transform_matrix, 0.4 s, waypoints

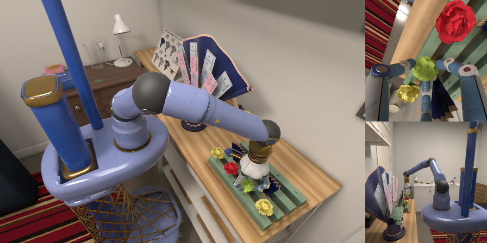R 374 -395 113, -1 0 -100, 100 0 -1, 42, tips 0 -30 146, 24 14 145, -25 15 145. Base. Camera -6 -645 754, 34 68 -65, 89 -46 -2
matrix: 0.000 1.000 -0.010 0.374 1.000 0.000 -0.003 -0.395 -0.003 -0.010 -1.000 0.113; gripper: 0.042; thumb: 0.000 -0.030 0.146; index: 0.024 0.014 0.145; middle: -0.025 0.015 0.145
base: 0.000 0.000 0.000

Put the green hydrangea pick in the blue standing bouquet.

matrix: -0.001 1.000 -0.003 0.374 1.000 0.001 0.004 -0.395 0.004 -0.003 -1.000 0.125; gripper: 0.027; thumb: 0.000 -0.018 0.143; index: 0.013 0.007 0.141; middle: -0.014 0.008 0.142
